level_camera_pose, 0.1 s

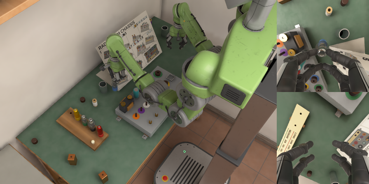R 232 1193 1216, 0 100 0, -100 0 5, 42, tips 18 -29 146, 18 29 147, -18 29 146, -18 -29 147. L -104 1160 938, -1 100 -1, -54 0 84, 15, tips 18 13 145, 18 -18 145, -18 -5 143, -18 5 143. Base. Camera 1341, 1 81 59, 100 -1 0
R558798554500600500400500505042t500500500i500500500m500500500r500500500 L474790484499600499446500584015t500500500i500500500m500500500r500500500 B500500500

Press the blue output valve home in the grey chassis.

Ri500501500r500501500 L474790484499600500446500584001t500468479i500547468m500537471r500463471 B494461500
